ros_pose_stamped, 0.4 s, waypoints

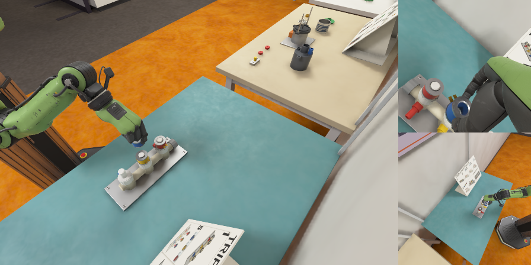R 534 -328 145, 0 0 -100, 80 -61 0, 18, tips 15 23 124, 16 68 125, 6 45 63, -11 43 56. Base. Camera 695 -739 641, 4 63 -77, 99 -12 -4
pose: {position: {x: 0.5339, y: -0.3283, z: 0.1448}, orientation: {x: -0.896, y: -0.444, z: 0.000, w: 0.001}}
gripper: {position: 0.0181}
thumb: {thumb_x: 0.0152, thumb_y: 0.0235, thumb_z: 0.1243}
index: {index_x: 0.0158, index_y: 0.0685, index_z: 0.1253}
middle: {middle_x: 0.0065, middle_y: 0.0446, middle_z: 0.0625}
ring: {ring_x: -0.0106, ring_y: 0.0433, ring_z: 0.0555}
base: {forward: 0.0000, left: 0.0000, turn_left: 0.000}

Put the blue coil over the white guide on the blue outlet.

pose: {position: {x: 0.4895, y: -0.4024, z: 0.1485}, orientation: {x: -0.967, y: -0.256, z: 0.001, w: -0.001}}
gripper: {position: 0.0028}
thumb: {thumb_x: 0.0161, thumb_y: 0.0375, thumb_z: 0.1213}
index: {index_x: 0.0170, index_y: 0.0549, index_z: 0.1223}
middle: {middle_x: 0.0065, middle_y: 0.0447, middle_z: 0.0625}
ring: {ring_x: -0.0106, ring_y: 0.0434, ring_z: 0.0556}
base: {forward: -0.0001, left: 0.0000, turn_left: 0.000}
